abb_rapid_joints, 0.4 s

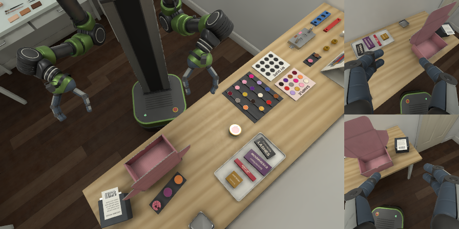R joints 28 -13 137 62 -101 61, 469 -250 312, 76 11 -64, 14 -99 0, 92, tips 0 -55 146, 12 54 146, -12 54 146. L joints 28 -12 136 62 -102 61, 471 249 312, 76 -11 -65, -14 -99 0, 76, tips 0 47 146, 12 -46 146, -12 -46 146. Torso joints 709. Base. Camera 821 146 941, -40 -3 -92, 15 98 -10
T_ROB_R: MoveAbsJ [28.2,-12.9,136.6,62.0,-101.0,60.9], vmax, fine, tool0;
T_ROB_R: g_MoveTo 91.9;
T_ROB_R: Set_thumb [0.0,-54.9,145.5];
T_ROB_R: Set_index [11.5,54.1,146.2];
T_ROB_R: Set_middle [-11.5,54.1,146.2];
T_ROB_L: MoveAbsJ [28.0,-12.4,136.4,61.9,-101.5,61.2], vmax, fine, tool0;
T_ROB_L: g_MoveTo 75.9;
T_ROB_L: Set_thumb [0.0,47.2,145.7];
T_ROB_L: Set_index [11.5,-45.8,146.4];
T_ROB_L: Set_middle [-11.5,-45.8,146.4];
Set_torso [709.2];
Set_base [0.0,0.0,0.0];

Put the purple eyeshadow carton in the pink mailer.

T_ROB_R: MoveAbsJ [28.1,-13.0,136.4,61.9,-100.8,60.7], vmax, fine, tool0;
T_ROB_R: g_MoveTo 91.6;
T_ROB_R: Set_thumb [0.0,-54.7,145.0];
T_ROB_R: Set_index [11.5,54.2,146.1];
T_ROB_R: Set_middle [-11.5,54.2,146.1];
T_ROB_L: MoveAbsJ [28.1,-12.5,136.2,61.8,-101.5,61.0], vmax, fine, tool0;
T_ROB_L: g_MoveTo 76.3;
T_ROB_L: Set_thumb [0.0,47.6,145.6];
T_ROB_L: Set_index [11.5,-45.6,146.7];
T_ROB_L: Set_middle [-11.5,-45.6,146.7];
Set_torso [666.0];
Set_base [-0.1,-0.2,0.0];
